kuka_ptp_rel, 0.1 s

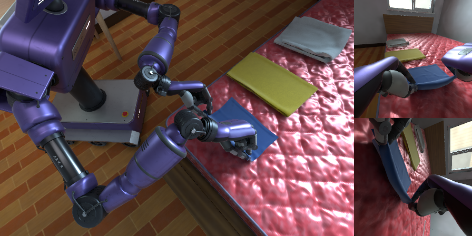R joints 76 48 -41 107 35 -70 -13, 991 -457 518, 41 -45 -79, 74 67 0, 0, tips 28 81 215, 27 110 219, 12 79 109, -18 76 97, -39 73 89. L joints 103 -8 -87 93 24 -105 145, 818 -258 521, 39 -44 -81, -74 -67 0, 0, tips 26 -81 215, 27 -110 219, 11 -79 109, -18 -76 97, -39 -73 88. Torso joints 12. Camera 836 -744 1363, -16 48 -86, 99 8 -13

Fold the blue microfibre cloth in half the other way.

R: PTP_REL {A1 0.22, A2 -0.44, A3 -0.17, A4 -0.42, A5 -0.21, A6 -0.03, A7 -0.07}
R: GRIP(0.3)
L: PTP_REL {A1 -0.03, A2 0.32, A3 0.06, A4 0.02, A5 -0.04, A6 0.26, A7 -0.17}
